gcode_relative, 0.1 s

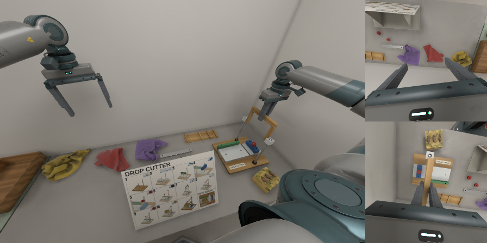R 398 -684 1146, 0 0 -100, 22 98 0, 17. L 682 99 1285, 0 0 -100, 0 100 0, 128. Base. Camera 131 -43 1570, 68 -35 -65, -46 -89 0

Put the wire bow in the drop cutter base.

T1 G91 G1 X0.4 Y0.0 Z-6.4 A0.0 B0.0 C0.0 S6.7
